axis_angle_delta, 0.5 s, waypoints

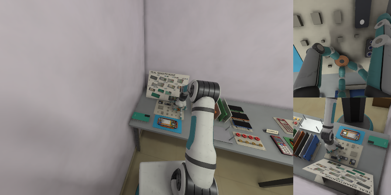R 652 -160 5, 0 0 -100, 23 -97 0, 32, tips 0 -24 132, 111 -36 131, 14 19 132, -14 19 132, -108 -35 133. Base. Camera 26 183 780, 73 -2 -69, -3 -100 0

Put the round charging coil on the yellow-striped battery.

position: 0.0 0.0 1.0; gripper: 3.0; thumb: 0.0 0.1 -0.1; index: -0.5 0.1 0.4; middle: -0.1 0.0 0.0; ring: 0.1 0.0 0.0; little: -0.2 -0.1 -0.1
base: -0.1 0.0 0.0
